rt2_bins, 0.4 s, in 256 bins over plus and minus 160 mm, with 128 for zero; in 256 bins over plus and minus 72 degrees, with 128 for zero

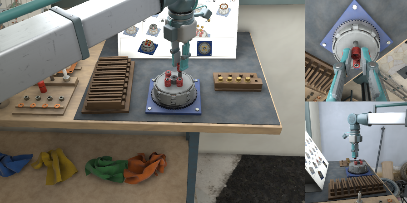R 678 -523 115, 0 0 -100, -71 -71 0, 18. Base. Camera -12 -528 581, 74 10 -66, 9 -99 -5

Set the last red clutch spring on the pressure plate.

0 128 128 112 127 127 128 216 128 128 128
